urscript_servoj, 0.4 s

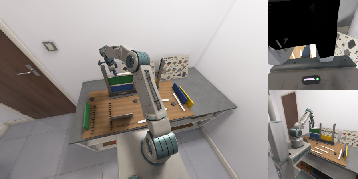R joints -5 50 29 63 -32 77 -56, 670 175 318, 0 -17 -99, 100 0 0, 19. Torso joints 607. Base. Head -11 49. Camera 0 135 855, 64 -13 -76, -20 -98 0
servoj([-0.0804, 0.8760, 0.5121, 1.1072, -0.5593, 1.3457, -0.9692])
rq_move(211)
set_torso([0.607])
set_base([0.000, 0.000, 0.0000])
set_head([-0.1992, 0.8588])

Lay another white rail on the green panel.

servoj([-0.0814, 0.8926, 0.5037, 1.1311, -0.5664, 1.3062, -0.9571])
rq_move(255)
set_head([-0.1967, 0.8589])
